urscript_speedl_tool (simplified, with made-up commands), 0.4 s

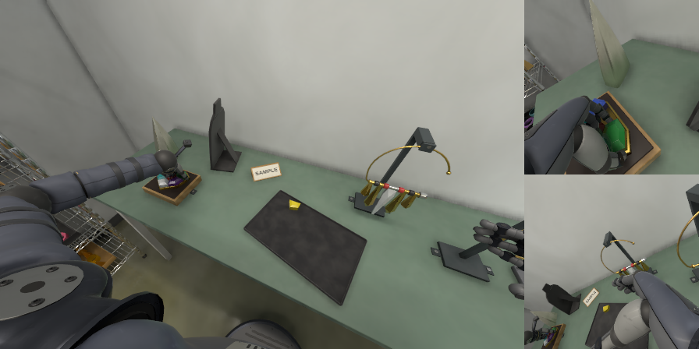R 354 263 100, -83 28 49, 54 16 83, 96, tips 15 -12 123, 21 106 124, 4 106 125, -13 107 122, -28 104 102. L -365 554 565, 16 96 24, 80 1 -59, 31, tips 15 -16 124, 15 -78 126, 7 -44 66, -10 -42 59, -22 -41 53. Base. Camera 618, 0 70 71, 100 0 0

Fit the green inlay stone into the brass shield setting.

right: speedl(in_tool([0.000, 0.000, 0.000, 0.00, 0.00, 0.00]), a=5)
right: rq_move(0)
right: set_thumb([0.000, 0.000, 0.000])
right: set_index([0.000, 0.000, 0.000])
right: set_middle([0.000, 0.000, 0.000])
right: set_ring([0.000, 0.000, 0.000])
right: set_little([0.000, 0.000, 0.000])
left: speedl(in_tool([0.001, -0.002, 0.003, 0.00, 0.00, 0.00]), a=5)
left: rq_move(156)
left: set_thumb([0.000, 0.018, 0.000])
left: set_index([-0.002, -0.018, 0.000])
left: set_middle([0.000, 0.000, 0.000])
left: set_ring([0.000, 0.000, 0.000])
left: set_little([0.000, 0.000, 0.000])
set_base([0.000, 0.000, 0.000])
